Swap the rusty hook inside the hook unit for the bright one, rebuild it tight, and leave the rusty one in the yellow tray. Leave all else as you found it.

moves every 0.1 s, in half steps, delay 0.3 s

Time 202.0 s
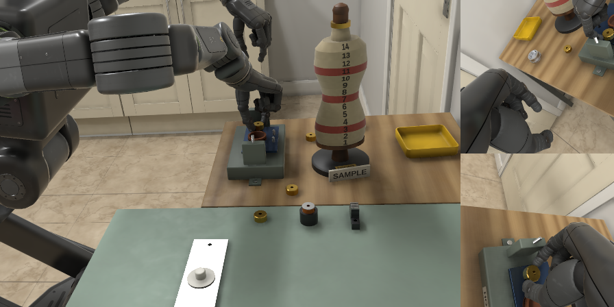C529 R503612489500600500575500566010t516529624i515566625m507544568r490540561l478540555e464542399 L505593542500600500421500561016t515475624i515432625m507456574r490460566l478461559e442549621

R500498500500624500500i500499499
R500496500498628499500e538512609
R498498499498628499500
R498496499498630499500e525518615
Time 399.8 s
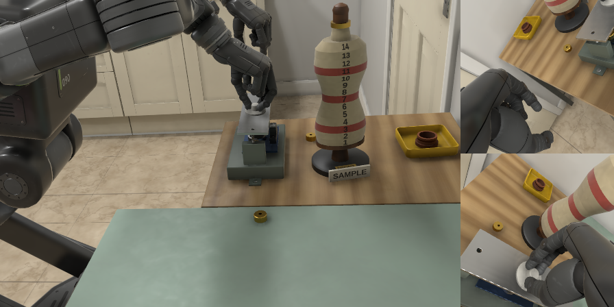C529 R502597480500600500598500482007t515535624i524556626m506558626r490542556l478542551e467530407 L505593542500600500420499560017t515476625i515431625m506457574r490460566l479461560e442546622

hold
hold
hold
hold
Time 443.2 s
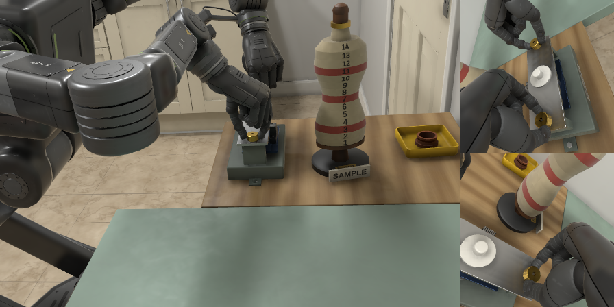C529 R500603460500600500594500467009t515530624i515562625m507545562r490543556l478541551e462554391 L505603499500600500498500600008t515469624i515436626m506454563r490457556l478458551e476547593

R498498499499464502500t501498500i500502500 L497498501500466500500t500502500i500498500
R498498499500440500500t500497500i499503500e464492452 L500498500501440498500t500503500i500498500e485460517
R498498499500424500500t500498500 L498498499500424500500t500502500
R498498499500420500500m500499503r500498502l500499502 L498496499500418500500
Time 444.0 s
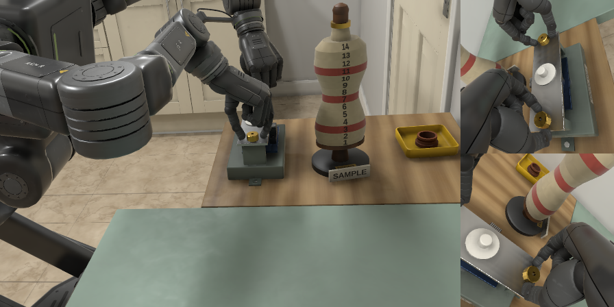C529 R500603460499600499600501506015t516526624i515568626m507545564r490542557l478541552e453553381 L504603499500600500460500592015t514473624i515432626m506454563r490457556l478458551e473540595

R498498499502404501500m500500502r500500502l500500503 L501496498499402497500i500501500m500500502r500501503l501501506
R500498500501406498500m500500502r500500502 L501498498500404500500m500500502r500502503
R500498500501406498500r500500502l500500502 L500496500500404500500t501501500m500500502r500502504l501501504
R500498500501404498500r500500502 L497498501500404500500m500500502l500500502e538492413
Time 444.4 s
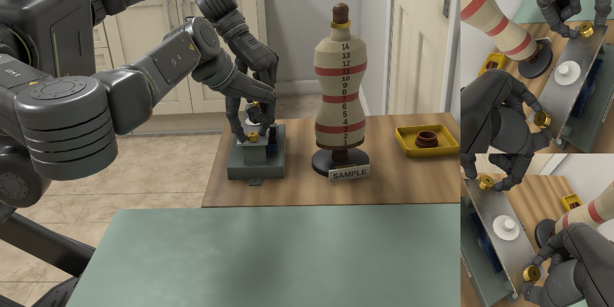C529 R500603460499600499580501560014t516526624i515568626m506543572r490541563l479539557e446552374 L504603499500600500417500556014t514473624i515432625m506457569r490459561l478460555e477544590

R497498501500402500500 L497498501501404498500m500500502
R497498501500398500500m500500501 L497498501502398501500m500500502r500499501l500500501e530486399
R496498502500390500500 L497500501501390503500m500500502r500499501e520456385
R499498502502386501500 L497500501502386501500m500500502r500499501e506422384
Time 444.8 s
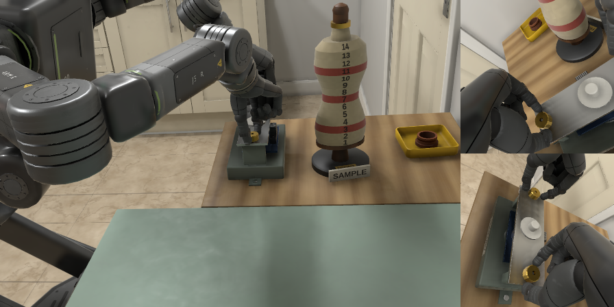C529 R500603460500600499532501595014t516526624i515567626m506543573r490541565l478539559e448555376 L504603499501600499400501497014t515474624i515432626m507457571r490461565l479461559e484543575

R498498503502386501500t499502500i500497500 L499498502503388499500t500499500i500503499m500499502e495416391
R497496501500414500500t500505500i501494500 L499496502502414501500t500496500i500506500
R496496502500448500500i501494500 L499496502500448500500
R499496502498486499500t500505500 L498496503500484500500t500496500i500505500e500498493
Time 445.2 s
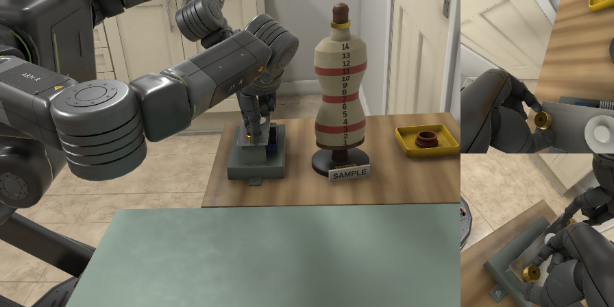C529 R500603459500600500463500593014t515526624i515567626m506543574r490541566l478539559e459559387 L504603499500600500426500433014t515474624i515432626m507457573r490460566l478461560e486532555

R499498502498512499500t499500500 L496498502500512500500t500501500i500502499
R497498501498550499500t500505499i501492498m500500499 L497498501500550500500t500495499i501506498m500500499l500500499
R497500501498584499500t501511497i502486496m500500497r500500497l501500497 L497500501500584500500t501489497i502511497m500500497r500500497l501500497e492486554
R498498499500608500500t502515495i502484494 L497498501500608500500t501486496i503515495
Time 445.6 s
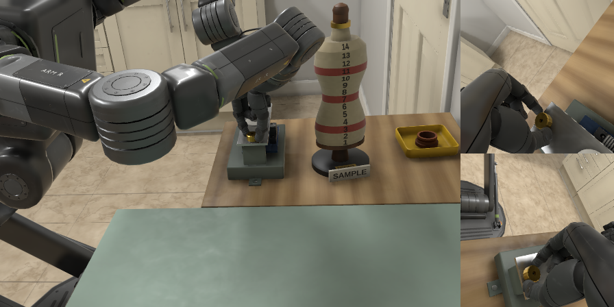C529 R500603460500600500437500578009t515530625i515564626m506543574r490541566l478539559e462559391 L504603499501600500449501414010t515472624i515437626m507456574r490460566l478461560e486530550

R500498500501614498500m500500497r500500497 L497496501500614500500m500500497r500500497e482484590
R500498500501612498500m500500497r500500497l501500498 L497498501500612500500i502516495m500500497r500500497l501500497
R500498500501606498500m500500497l501500498e465484469 L498496499500604500500i502515495m500500497e472498598
R498498499501602498500m500500497r500500497l500500498e469470471 L497498501499600502500m500500497r500500497
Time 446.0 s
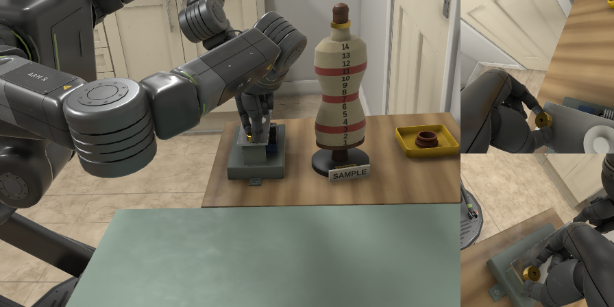C529 R500603460500600499485501599007t515531624i515563626m506543571r490541563l479539557e452558380 L504603499500600500412501452008t516470624i516437625m507456572r490460563l479461557e484527563

R498498499501596498500m500500497r500500497l500500498e482478484 L497498501499596502500m500500497r500500497l500500498
R498496499500592500500 L497496501497592501500
R497496501500592500500m500500497r500501497l500501498 L496498500498590499500m500500497r500499497l500499498e469508565
R498496499500590500500 L496498500499590502500e472494546
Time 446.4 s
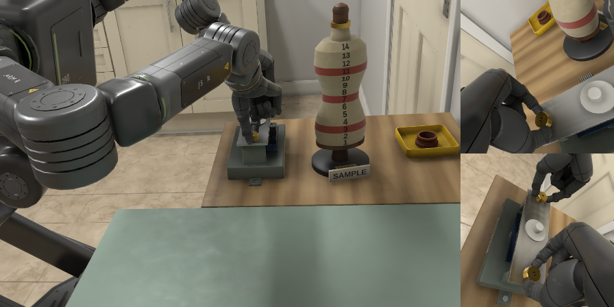C529 R500603460500600499551501586007t515531624i515563625m507543568r490541560l479539555e446553373 L505603499500600501402500518008t516469624i516437626m507456568r490460560l479461555e478528580

R498496499499586497500 L494498501499586502500m500500497l500499499e477484526
R498498499499578497500m500501498r499501499l500501499 L497498501499576502500
R497496501500572500500 L497496501497570501500m500499498r499499499l500499499
R497496501500570500500 L497496501497568501500e505558522
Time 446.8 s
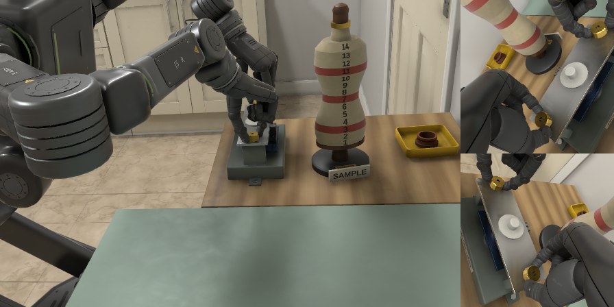C529 R500603460499600500590501544007t515531624i515563625m507544565r490541557l479540552e449552376 L505603499500600501429500570008t515469624i516437626m507456565r490459557l479460552e473527589

R499496502500574500500 L496498500499572502500e514594523
R499496502498578499500 L496498500499576502500i502517495r500498499l500499499e519616514
R498496499500574500500t501509498i502490498 L496496500499574502500t501493498i501511497r500499500e521602497
R498496499500554500500t501502500i500498500 L497496501499554502500t500498500i500503500r500501500l500500501
